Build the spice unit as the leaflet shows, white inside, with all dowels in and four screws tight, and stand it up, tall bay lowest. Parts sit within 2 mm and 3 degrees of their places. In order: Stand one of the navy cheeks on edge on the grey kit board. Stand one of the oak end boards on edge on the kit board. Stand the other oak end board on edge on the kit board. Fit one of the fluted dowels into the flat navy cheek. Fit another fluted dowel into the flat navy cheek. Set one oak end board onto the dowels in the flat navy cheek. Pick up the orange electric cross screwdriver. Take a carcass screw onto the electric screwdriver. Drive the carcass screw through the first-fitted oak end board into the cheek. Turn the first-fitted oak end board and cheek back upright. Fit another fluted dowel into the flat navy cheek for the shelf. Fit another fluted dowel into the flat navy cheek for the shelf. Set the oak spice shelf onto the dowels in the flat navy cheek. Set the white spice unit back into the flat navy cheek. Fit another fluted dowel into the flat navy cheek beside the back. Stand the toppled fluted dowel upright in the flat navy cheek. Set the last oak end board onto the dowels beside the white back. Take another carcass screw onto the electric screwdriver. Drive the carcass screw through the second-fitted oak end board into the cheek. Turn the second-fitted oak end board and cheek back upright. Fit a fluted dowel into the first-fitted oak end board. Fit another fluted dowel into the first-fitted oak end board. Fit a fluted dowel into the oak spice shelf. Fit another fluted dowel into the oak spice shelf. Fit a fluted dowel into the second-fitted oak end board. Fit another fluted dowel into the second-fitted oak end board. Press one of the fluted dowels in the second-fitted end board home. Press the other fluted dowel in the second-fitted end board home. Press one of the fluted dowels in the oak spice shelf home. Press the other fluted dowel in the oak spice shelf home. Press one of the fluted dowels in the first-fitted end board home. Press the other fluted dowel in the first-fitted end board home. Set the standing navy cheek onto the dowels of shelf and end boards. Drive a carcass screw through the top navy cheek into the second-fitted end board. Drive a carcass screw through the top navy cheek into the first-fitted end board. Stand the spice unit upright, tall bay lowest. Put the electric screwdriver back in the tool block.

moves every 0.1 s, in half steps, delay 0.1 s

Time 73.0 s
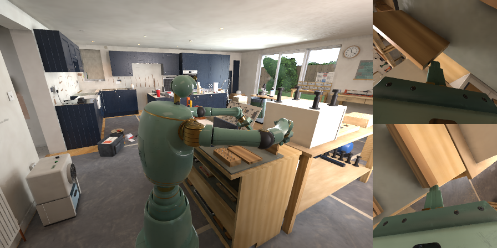C519 R661619488535579550589455509000e586574413 L635618544564575483461551577000e529581566

R493452489500500502500 L484454501498496506500
R475468482495500508500 L467470490491486511500
R454490475493500514500 L445494478484474521500
R430520467490500521500 L422522468480464531500
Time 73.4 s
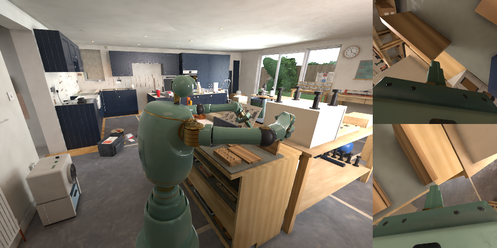C519 R657610485532581548590458510000e586570410 L630610543560578484452552571000e528576570

R413540460488498527500e488494449 L407540459475456538500e482488531
R405550457488498529500e487496451 L399550455471452542500
R401550457488498531500e485500453 L397550455471452544500
R399552455486498531500 L395550452471454544500
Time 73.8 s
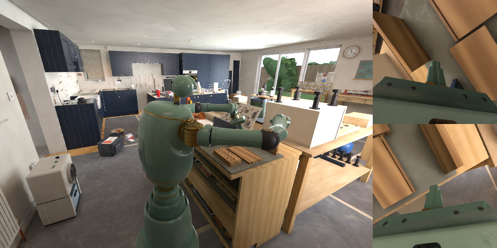C519 R639617477516589542596477512000e584568400 L610618534543589485420545540000e524574576

R401554455486500531500 L395550452471454544500
R405550457486500531500 L399548453471454542500
R413544460488498527500 L409542455473458538500
R432536469490498521500 L430534467480468531500
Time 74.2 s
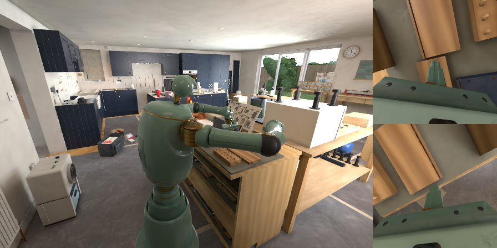C519 R618627468496594533599499514000e580570391 L589627524522595476403523501000e520575581

R455526479493498516500 L454524477486480521500
R477514490 L477514488493490512500
L490506495
R498504498500500502500
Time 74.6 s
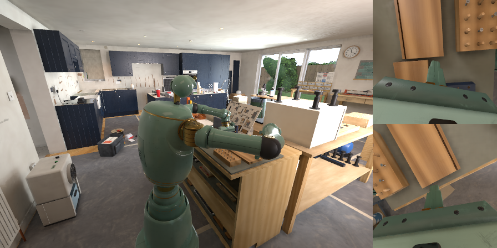C519 R610631464488595530599508515000e579571387 L580631520513595471401510486000e518576583

hold
L500504500
hold
hold
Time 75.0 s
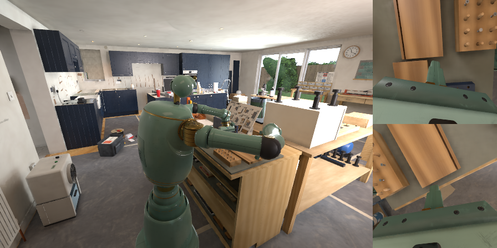C519 R610631464487595530599509515000e579571387 L580631520513595471401509486000e518576583

hold
hold
hold
hold
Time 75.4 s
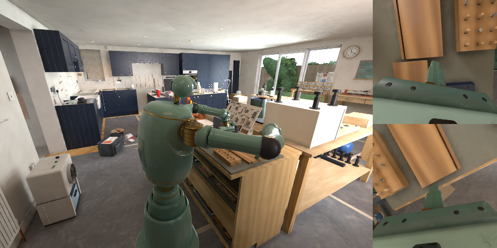C519 R610631464487595529599509515000e579571387 L580631520513595471401509486000e518576583

hold
R498504500 L498506500
R498518500 L500518498500498500500
R498532498498502500500 L502532498
